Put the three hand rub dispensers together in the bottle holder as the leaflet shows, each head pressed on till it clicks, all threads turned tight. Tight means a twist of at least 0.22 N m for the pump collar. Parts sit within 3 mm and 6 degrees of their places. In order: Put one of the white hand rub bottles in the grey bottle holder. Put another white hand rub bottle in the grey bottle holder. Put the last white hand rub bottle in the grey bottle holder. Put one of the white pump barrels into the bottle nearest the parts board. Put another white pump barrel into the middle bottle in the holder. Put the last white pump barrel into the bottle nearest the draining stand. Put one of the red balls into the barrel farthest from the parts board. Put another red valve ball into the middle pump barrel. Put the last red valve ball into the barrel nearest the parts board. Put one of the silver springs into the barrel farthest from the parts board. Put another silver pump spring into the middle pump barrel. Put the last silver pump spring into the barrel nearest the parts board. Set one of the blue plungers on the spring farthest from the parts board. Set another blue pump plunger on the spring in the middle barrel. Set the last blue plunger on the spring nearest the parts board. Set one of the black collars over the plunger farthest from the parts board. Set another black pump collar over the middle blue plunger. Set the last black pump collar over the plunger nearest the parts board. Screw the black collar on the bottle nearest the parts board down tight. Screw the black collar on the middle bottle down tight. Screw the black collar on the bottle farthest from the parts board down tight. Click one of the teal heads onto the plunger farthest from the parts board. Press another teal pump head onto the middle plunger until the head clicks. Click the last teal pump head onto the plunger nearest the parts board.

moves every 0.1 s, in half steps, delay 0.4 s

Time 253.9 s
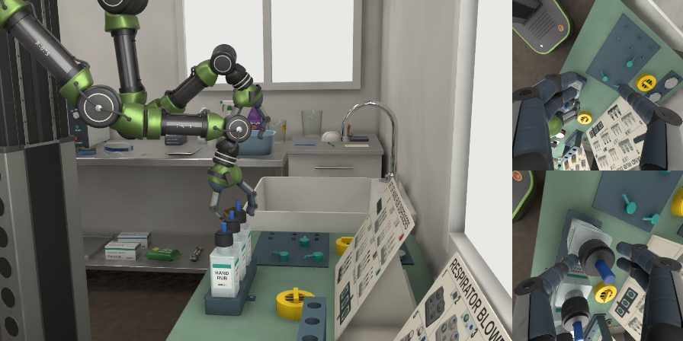C512 R481606609528595510590470531050t500466645i512533647m488533646e397529592 L489559660500600500594500534054t500536645i512465646m488465646e401548675

R501498498498360499500
R503498499498360499500
R502500501498360499500
R501500503498364499500
R499500502498378499500
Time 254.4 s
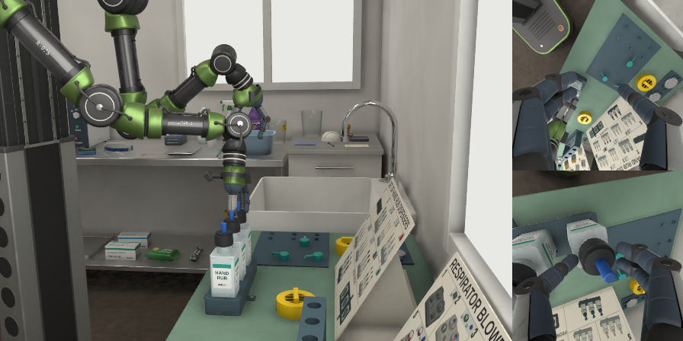C512 R481605609504595530512470595050t500466645i512533647m488533646e398529593 L489559660500600500594500534054t500536645i512465646m488465646e401548675

R499498502501398498500
R498498499501434498500
hold
hold
hold
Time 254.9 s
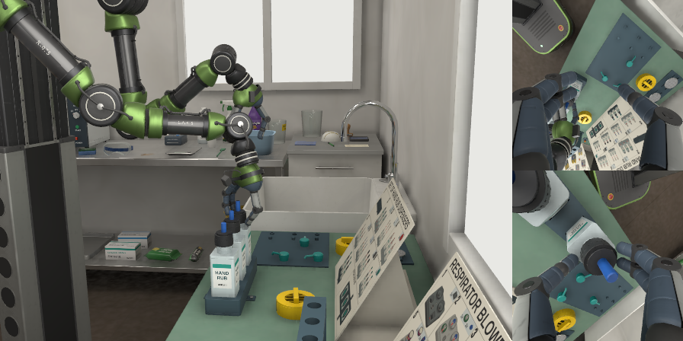C512 R481606610477596518425471559050t500466645i512533647m488533646e398528593 L489559660500600500594500534054t500536645i512465646m488465646e401548675

hold
Rt500504500i500495499m500496500
Rm500495500
Ri500495500
Rt500504500i500495500m500495500
Rt500504500m500495500
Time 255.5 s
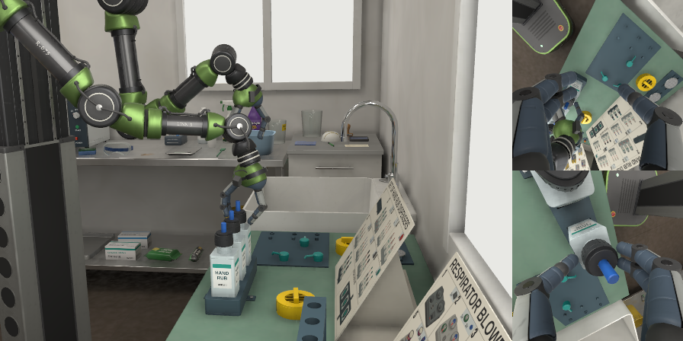C512 R481606609473596511411471535050t500466645i512533647m488533646e398529593 L489559660500600500594500534054t500536645i512465646m488465646e401548675

Rt500504500i500501500m500495500
Rt500499500i500499500m500500501
Rt500505499i500495499m500496499
Rt500512497i500488497m500490497
Rt500517495i500485496m500486496
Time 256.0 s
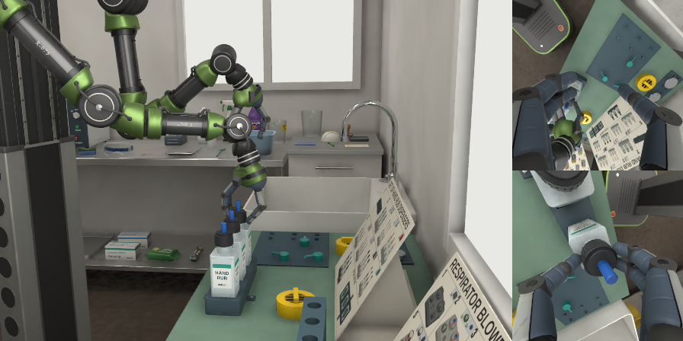C512 R481606609473596511411471535039t500471645i512527647m488527647e398529593 L489559660500600500594500534054t500536645i512465646m488465646e401548675

R498498499500504500500
R496500498500526500500t500516495i500486496m500486496
R495500497500554500500
R493500497500590500500
R494500495500616500500
R492500494500632500500
R491500496500638500500
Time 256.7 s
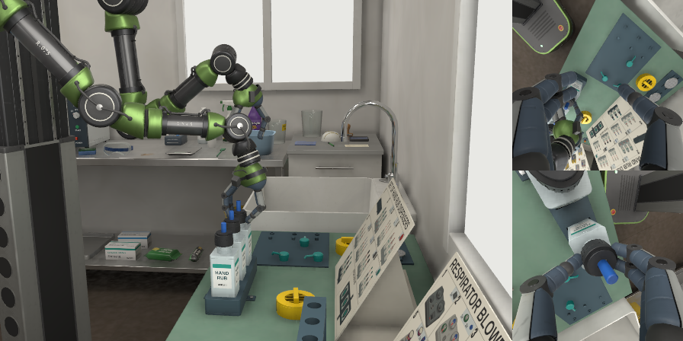C512 R482606609474596513414471543035t500473644i512526646m488525646e398529593 L489559660500600500594500534054t500536645i512465646m488465646e401548675

R492500498500640500500
R491500500500642500500
R491500500500642500500
R493500501500640500500
R492500503501636503500
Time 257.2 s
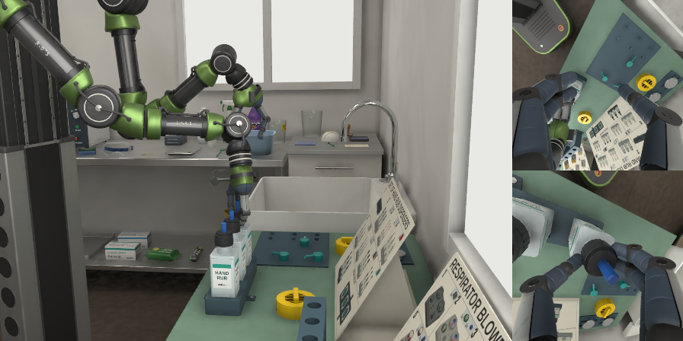C512 R481606609491596528470470591035t500473644i512526646m488525646e397529593 L489559660500600500594500534054t500536645i512465646m488465646e401548675

R494500504502634501500
R496500505502632501500
R497500503500632500500
R498500504502632501500
R498500504502632501500
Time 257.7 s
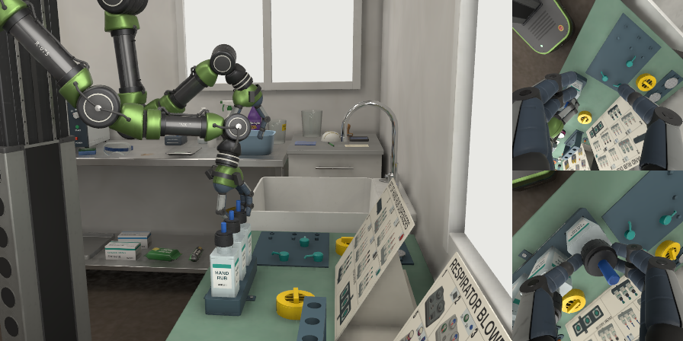C512 R480606609522596520571470564035t500473644i512526646m488525646e397529593 L488559660500600500594500534054t500536645i512465646m488465646e401548675

R500500504503634499500
R500500504500636500500
R501500503500638500500
R501500503501640498500
R502500501501642498500
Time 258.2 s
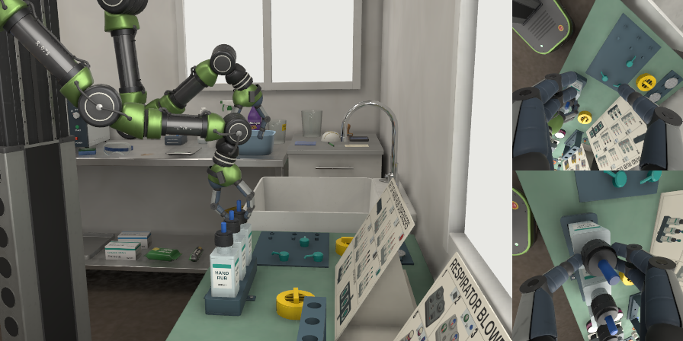C512 R480606610528596492592471476035t500473644i512526646m488525646e398529593 L488559660500600500594500534054t500536645i512465646m488465646e401548675

R502500501501640498500
R503500499501628498500
R501500498501608498500
R500500500501570498500
R498500499
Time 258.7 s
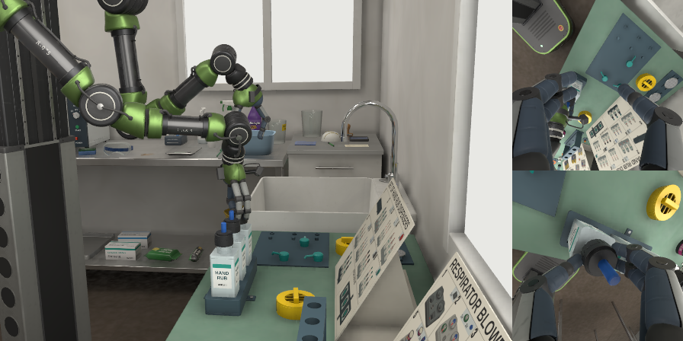C512 R481606610511595472535470411035t500473644i512526646m488525646e398528593 L489559660500600500594500534054t500536645i512465646m488465646e401548675

hold
hold
hold
R496498498t500508498i500493498m500493498
Rt500499500i500499500m500499500
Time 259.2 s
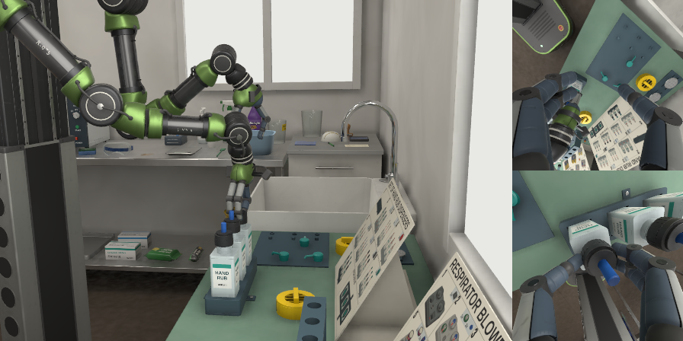C512 R481606610490596472469471410035t500473644i512526646m488525646e398528593 L489559660500600500594500534054t500536645i512465646m488465646e401548675

R496498498500496500500t500498500i500502500m500502500
R496498498500488500500t500498500i500503500m500503500
R496498500500466500500t500497500i500504500m500504500
R494498499500438500500t500496500i500505500m500506500
R492498498500406500500t500495501
R492500498500382500500t500497501i500503500
R492500498500368500500
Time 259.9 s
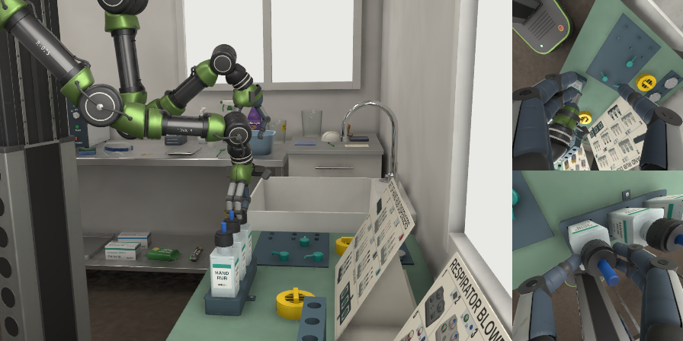C512 R481606610491596472472471409040t500470645i512528646m488527646e398529593 L489559660500600500594500534054t500536645i512465646m488465646e401548675

R492498498500362500500
R493498497500360500500
R493498497500362500500
R494498495499364502500
R495498496499368502500
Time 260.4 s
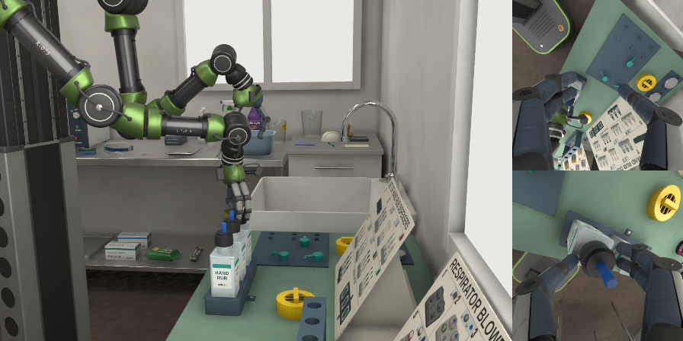C512 R481606610514595473544470415050t500466645i512532646m488533646e398529593 L489559660500600500594500534054t500536645i512465646m488465646e401548675

R496498494499370502500
R498498495499370502500
R498498495499370502500
R499498497500368500500
R499498497500366500500
